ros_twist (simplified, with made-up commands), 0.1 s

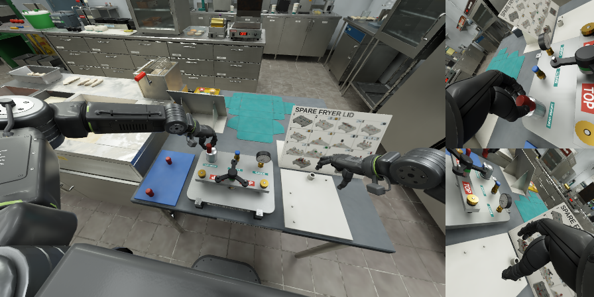R 442 -291 1001, 0 0 -100, 82 58 0, 70, tips 13 -2 105, 20 80 106, 5 81 105, -8 33 56, -18 33 50. L 518 143 982, 0 0 -100, -74 67 0, 18, tips 13 -25 104, 20 -56 105, 4 -56 105, -8 -36 47, -18 -35 43. Base. Camera 130 13 1436, 64 12 -76, 18 -98 0

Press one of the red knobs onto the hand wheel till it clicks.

right_twist: {linear: {x: 0.000, y: -0.004, z: -0.001}, angular: {x: 0.00, y: 0.00, z: 0.00}}
right_gripper: {position: 0.070}
right_thumb: {thumb_x: 0.000, thumb_y: 0.000, thumb_z: 0.000}
right_index: {index_x: 0.000, index_y: 0.000, index_z: 0.000}
right_middle: {middle_x: 0.000, middle_y: 0.000, middle_z: 0.000}
right_ring: {ring_x: 0.000, ring_y: 0.000, ring_z: 0.000}
right_little: {little_x: 0.000, little_y: 0.000, little_z: 0.000}
left_twist: {linear: {x: -0.056, y: -0.212, z: 0.095}, angular: {x: 0.00, y: 0.00, z: 0.00}}
left_gripper: {position: 0.003}
left_thumb: {thumb_x: 0.000, thumb_y: 0.000, thumb_z: 0.000}
left_index: {index_x: 0.000, index_y: 0.000, index_z: 0.000}
left_middle: {middle_x: 0.000, middle_y: 0.000, middle_z: 0.000}
left_ring: {ring_x: 0.000, ring_y: 0.000, ring_z: 0.000}
left_little: {little_x: 0.000, little_y: 0.000, little_z: 0.000}
cmd_vel: {linear: {x: 0.000, y: 0.000}, angular: {z: 0.00}}
